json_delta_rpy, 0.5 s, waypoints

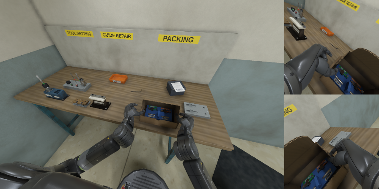R 449 -105 87, 77 47 -42, 52 -85 0, 0, tips 16 40 124, 16 55 125, 6 45 62, -10 43 56, -22 42 51. L 436 128 97, 76 -48 -43, -54 -84 -1, 32, tips 15 -14 124, 15 -79 125, 6 -44 74, -10 -40 66, -21 -39 59. Base. Head 14 42. Camera 83 20 561, 70 18 -69, 24 -97 -1

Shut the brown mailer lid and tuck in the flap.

{"right": {"position": {"x": 0.2, "y": 0.4, "z": -0.7}, "rotation": {"roll": 0.1, "pitch": 0.1, "yaw": 0.2}, "thumb": {"thumb_x": 0.0, "thumb_y": 11.2, "thumb_z": -4.0}, "index": {"index_x": 1.4, "index_y": -7.6, "index_z": -2.9}, "middle": {"middle_x": 0.0, "middle_y": 0.0, "middle_z": -0.1}, "ring": {"ring_x": -0.1, "ring_y": 0.2, "ring_z": -0.1}, "little": {"little_x": 0.7, "little_y": -0.9, "little_z": 0.5}}, "left": {"position": {"x": 1.4, "y": 44.9, "z": 71.5}, "rotation": {"roll": 20.7, "pitch": 9.2, "yaw": -14.5}, "thumb": {"thumb_x": 0.1, "thumb_y": -0.1, "thumb_z": 0.0}, "index": {"index_x": -0.3, "index_y": -0.1, "index_z": 0.0}, "middle": {"middle_x": 0.0, "middle_y": 0.4, "middle_z": -0.3}, "ring": {"ring_x": -0.1, "ring_y": 0.3, "ring_z": 0.2}, "little": {"little_x": 0.4, "little_y": -0.1, "little_z": 0.0}}, "base": {"forward": -0.1, "left": -0.1, "turn_left": 0.0}}
